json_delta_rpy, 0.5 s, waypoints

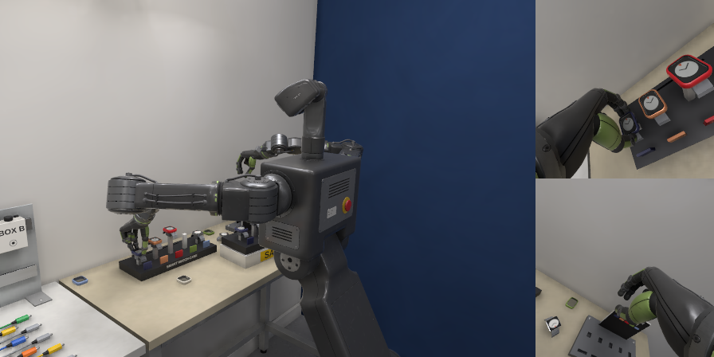R 538 -311 287, 37 0 -93, 93 0 37, 16, tips 15 31 125, 24 62 125, 6 62 125, -10 40 66, -22 39 59. L 588 184 84, -1 1 -100, -100 5 1, 40, tips 15 -18 124, 24 -73 126, 7 -73 125, -10 -42 56, -22 -42 51. Base. Camera -532 947 657, 58 -78 -23, -80 -60 3

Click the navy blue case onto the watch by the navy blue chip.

{"right": {"position": {"x": -0.6, "y": -0.2, "z": 0.4}, "grip": 0.17, "thumb": {"thumb_x": 0.1, "thumb_y": -0.1, "thumb_z": 0.0}, "index": {"index_x": 0.0, "index_y": -0.4, "index_z": -0.1}, "middle": {"middle_x": 0.0, "middle_y": 0.1, "middle_z": 0.0}, "ring": {"ring_x": 0.0, "ring_y": 0.0, "ring_z": -0.1}, "little": {"little_x": 0.2, "little_y": -0.1, "little_z": 0.0}}, "left": {"position": {"x": -0.7, "y": -0.3, "z": -11.2}, "grip": 0.25, "thumb": {"thumb_x": 5.0, "thumb_y": -46.0, "thumb_z": -18.3}, "index": {"index_x": -3.6, "index_y": 24.3, "index_z": -7.2}, "middle": {"middle_x": -1.4, "middle_y": 22.3, "middle_z": -8.0}, "ring": {"ring_x": 0.0, "ring_y": -1.0, "ring_z": 0.2}, "little": {"little_x": 0.6, "little_y": 0.0, "little_z": -0.1}}, "base": {"forward": 0.0, "left": -0.1, "turn_left": 0.0}}
